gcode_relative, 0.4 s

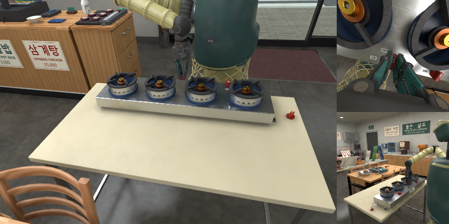R 523 -28 139, -1 0 -100, 25 -97 0, 12. Base. Camera 1388 394 665, -67 -40 -62, -47 88 -6

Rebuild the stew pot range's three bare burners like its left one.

G91 G1 X-29.8 Y18.8 Z-16.3 A0.0 B0.0 C0.0 S0.4
